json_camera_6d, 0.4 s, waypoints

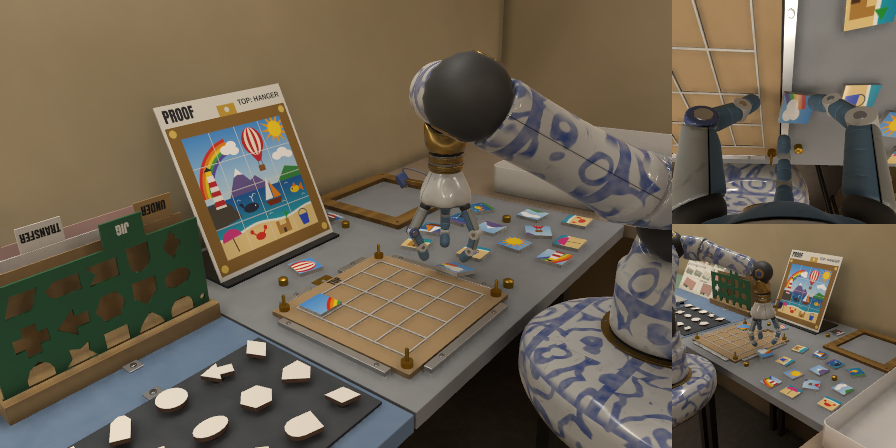R 194 45 1052, 5 92 38, 94 -17 29, 62, tips 0 -39 146, 34 20 147, -33 19 147. Base. Camera 1321, -6 -93 -37
{"arm": {"position": [0.194, 0.045, 1.052], "rotation": [-0.333, -0.340, 0.879, 0.941, -0.172, 0.290], "gripper": 0.062, "thumb": [0.000, -0.039, 0.146], "index": [0.034, 0.020, 0.147], "middle": [-0.033, 0.019, 0.147]}, "base": [0.000, 0.000, 0.000]}

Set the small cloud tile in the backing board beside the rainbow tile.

{"arm": {"position": [0.213, 0.051, 1.064], "rotation": [0.096, -0.383, 0.919, 0.994, -0.019, -0.112], "gripper": 0.062, "thumb": [0.000, -0.039, 0.146], "index": [0.034, 0.020, 0.147], "middle": [-0.034, 0.020, 0.147]}, "base": [0.000, 0.000, 0.000]}
